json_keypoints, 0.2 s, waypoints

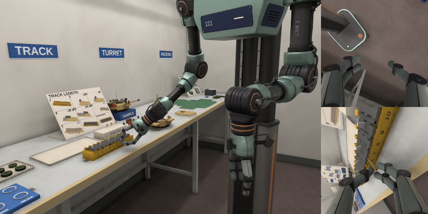R 351 -426 50, 60 -47 -64, -50 40 -77, 1, tips 0 -9 146, 12 12 147, -12 5 144. L 333 235 102, -4 0 -100, 65 76 -2, 62, tips 0 40 146, 12 -39 147, -12 -39 147. Base. Camera 861 568 441, -59 -78 -20, -80 61 -3
{"right": {"points": [278.4, -369.3, 127.2, 356.1, -430.0, 58.0, 345.8, -421.7, 42.3], "thumb": [0.0, -9.3, 145.8], "index": [11.5, 11.8, 146.9], "middle": [-11.5, 5.0, 144.5]}, "left": {"points": [338.1, 234.4, 222.4, 359.7, 265.9, 101.6, 306.7, 203.9, 103.4], "thumb": [0.0, 39.9, 145.8], "index": [11.5, -38.9, 146.9], "middle": [-11.5, -38.6, 146.9]}, "base": [0.0, 0.0, 0.000]}

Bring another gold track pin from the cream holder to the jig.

{"right": {"points": [278.4, -369.6, 127.1, 359.0, -432.6, 62.5, 342.8, -419.6, 37.6], "thumb": [0.0, -17.3, 145.8], "index": [11.5, 17.8, 146.9], "middle": [-11.5, 13.0, 145.5]}, "left": {"points": [338.2, 234.3, 222.4, 359.7, 265.7, 101.5, 306.9, 203.9, 103.4], "index": [11.5, -38.1, 146.8], "middle": [-11.5, -38.5, 147.0]}, "base": [0.0, -0.1, 0.000]}
